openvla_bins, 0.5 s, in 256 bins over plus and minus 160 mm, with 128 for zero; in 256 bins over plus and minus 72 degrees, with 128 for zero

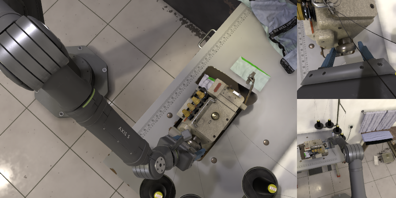R 140 149 874, 63 -10 77, 71 48 -51, 71. Camera 1645, 0 -20 -98

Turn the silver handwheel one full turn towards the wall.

129 127 128 104 157 122 165
